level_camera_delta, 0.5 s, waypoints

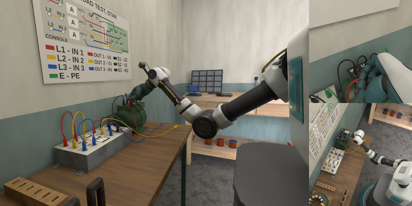R -136 126 803, -62 75 -24, -39 -2 92, 0, tips 19 42 103, 20 51 105, 7 44 66, -10 42 57, -22 42 52. Base. Camera 306, 0 17 99, 100 2 0

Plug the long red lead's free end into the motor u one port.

R525494509499500496512t498488503i497517504m499499508r500498508l501497508 B500500500
